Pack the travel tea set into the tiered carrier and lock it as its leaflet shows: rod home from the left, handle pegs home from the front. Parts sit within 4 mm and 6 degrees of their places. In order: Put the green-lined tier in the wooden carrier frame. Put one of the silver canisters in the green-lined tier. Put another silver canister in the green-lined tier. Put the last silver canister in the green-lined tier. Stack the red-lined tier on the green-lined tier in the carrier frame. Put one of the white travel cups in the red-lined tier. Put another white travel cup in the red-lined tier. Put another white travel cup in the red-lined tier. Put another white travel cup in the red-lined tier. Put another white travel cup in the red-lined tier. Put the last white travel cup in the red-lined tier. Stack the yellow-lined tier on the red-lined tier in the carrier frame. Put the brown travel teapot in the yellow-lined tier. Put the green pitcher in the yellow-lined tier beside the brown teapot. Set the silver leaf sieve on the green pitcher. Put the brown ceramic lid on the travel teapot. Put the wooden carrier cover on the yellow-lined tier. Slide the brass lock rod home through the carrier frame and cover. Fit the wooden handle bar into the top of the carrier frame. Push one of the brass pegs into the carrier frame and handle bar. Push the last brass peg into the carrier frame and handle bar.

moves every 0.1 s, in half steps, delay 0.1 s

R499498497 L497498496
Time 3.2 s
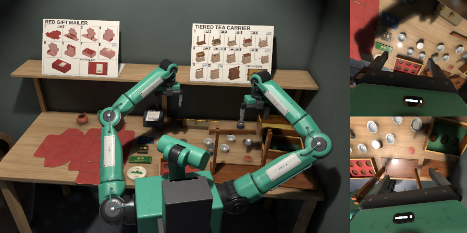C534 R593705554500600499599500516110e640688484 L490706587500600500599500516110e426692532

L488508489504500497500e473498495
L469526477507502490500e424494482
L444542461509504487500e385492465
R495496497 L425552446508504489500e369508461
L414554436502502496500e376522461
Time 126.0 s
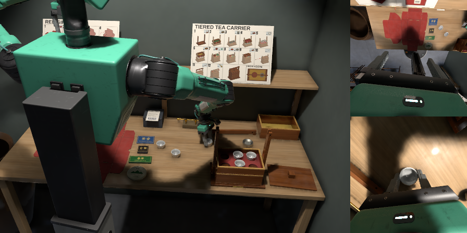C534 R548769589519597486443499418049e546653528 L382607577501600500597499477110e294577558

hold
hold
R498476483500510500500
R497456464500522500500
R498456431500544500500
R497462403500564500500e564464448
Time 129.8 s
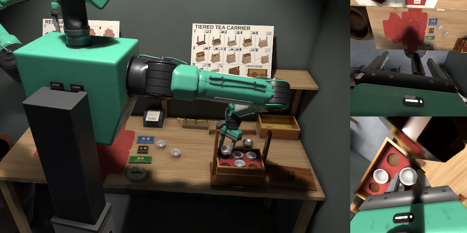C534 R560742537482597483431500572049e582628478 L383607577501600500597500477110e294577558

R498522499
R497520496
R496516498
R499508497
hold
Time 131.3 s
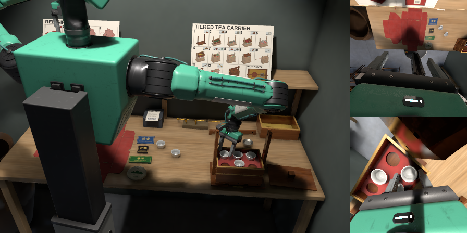C534 R558739539482597483431500572072e582628477 L383607577500600500597500477110e294577558

R429462557496508503500e491502550
R408484571495510504500e481518578
R396504571494510506500
R390516566494512506500
R386522559494514506500
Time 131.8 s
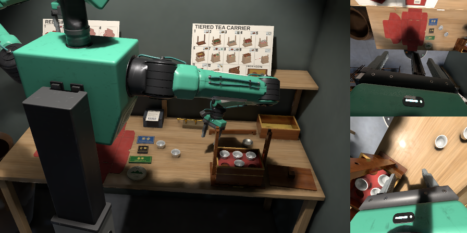C534 R532738557476595480438501579074e577633495 L383607578500600500597500477110e294577558

R387524555496514507500
R388528551496512507500e449542577
R386530552496512507500e443544576
R388530553498514508500e439544572
R388530553498514508500
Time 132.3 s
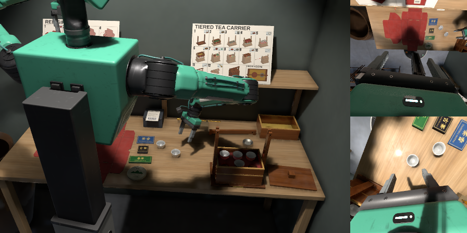C534 R502746572467592480448500586074e563644515 L382607577501600500597500477110e294577558

R389528554498512508500
R392526553498512508500
R406522545498512508500
R430516533499508506500
R457510520501504503500
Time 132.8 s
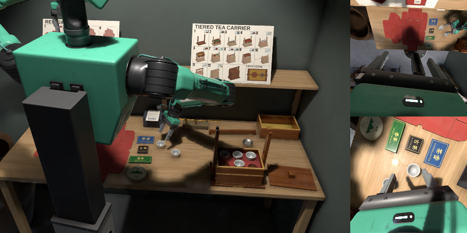C534 R479752584460589480456500590074e545655528 L382607577501600500597499477110e294577558

R483504507500502500500
hold
hold
R502498496
hold
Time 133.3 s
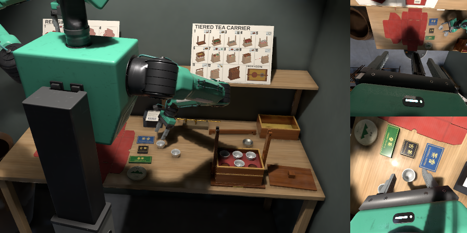C534 R477753585460589481457500590074e543656529 L382607577501600500597499477110e294577558

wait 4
R504498497
hold
hold
hold
R503522495499500502500
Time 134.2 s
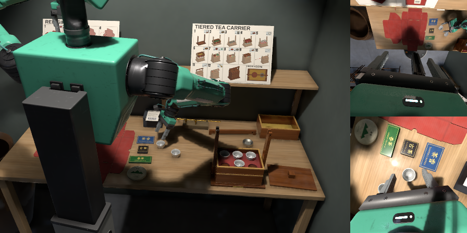C534 R477753585460589481457500590074e543656529 L382607577501600500597499477110e294577558

R505544491499502502500
R503552490499502502500
R502548496
R501544498
R501538498
